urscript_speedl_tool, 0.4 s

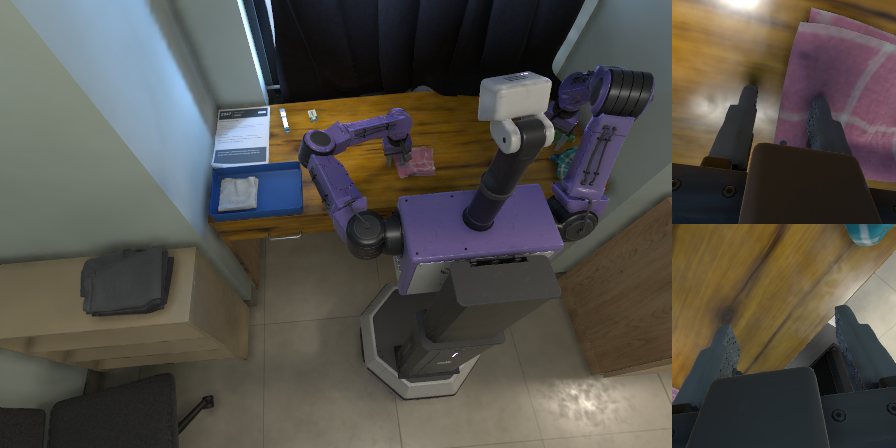R 644 1016 842, 0 100 0, 76 0 -65, 80. L 171 1160 875, 5 100 1, 99 -5 12, 42. Base. Camera 1179, -4 88 47, 100 4 0

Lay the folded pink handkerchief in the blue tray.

speedl(in_tool([0.000, 0.000, 0.000, 0.00, 0.00, 0.00]), a=5) # right
rq_move(39) # right
speedl(in_tool([0.000, -0.001, 0.013, 0.00, 0.00, 0.00]), a=5) # left
rq_move(140) # left
set_base([0.000, 0.000, 0.000])
